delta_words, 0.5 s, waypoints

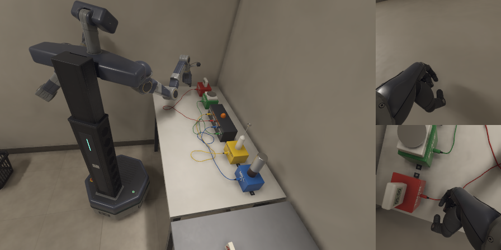R 130 757 1406, 27 63 73, 8 74 -66, 12, tips 17 28 106, 17 67 108, 6 44 73, -10 41 64, -22 39 58. L -579 487 1392, 23 17 96, -4 99 -17, 12, tips 17 -28 107, 17 -67 108, 6 -43 74, -10 -40 66, -22 -39 59. Base. Camera 872, 9 66 74, 99 -14 0

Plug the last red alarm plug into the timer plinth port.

R left 62 up 49 near 12 tipaway 0 close 1t500500500i500500500m500500501r500499502l500500500 L right 0 tipaway 0 close 1t499500500i500501499m500500500r500500500l500500500 B500500500
